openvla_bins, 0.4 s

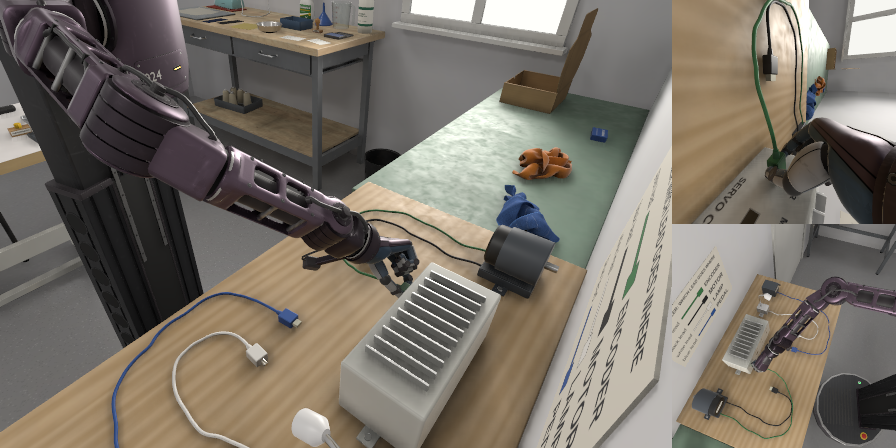R 119 109 667, 54 83 12, 48 -42 77, 6, tips 19 27 104, 14 55 105, 5 38 53, -9 36 47, -18 35 43. Camera 537, 3 -80 -59

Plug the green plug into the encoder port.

125 126 131 137 143 129 0 128 128 128 128 128 128 128 128 128 128 128 128 128 128 128
